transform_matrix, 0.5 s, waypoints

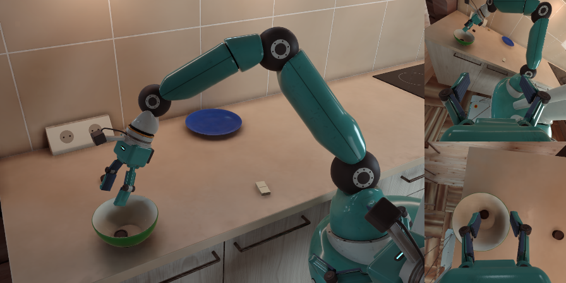R 568 -429 111, 53 9 -84, 16 -99 0, 60. L 379 59 306, -9 -93 -34, -91 -6 41, 96. Camera 726 330 688, -41 -76 -51, -88 48 0
right matrix: 0.833 0.165 0.528 0.568 0.141 -0.986 0.086 -0.429 0.535 0.003 -0.845 0.111; gripper: 0.060
left matrix: 0.403 -0.910 -0.093 0.379 -0.351 -0.060 -0.934 0.059 0.845 0.409 -0.344 0.306; gripper: 0.096

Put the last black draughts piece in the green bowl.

right matrix: 0.605 -0.058 0.794 0.525 -0.035 -0.998 -0.046 -0.623 0.795 0.000 -0.606 0.066
left matrix: 0.403 -0.911 -0.092 0.379 -0.351 -0.061 -0.934 0.059 0.845 0.409 -0.345 0.306
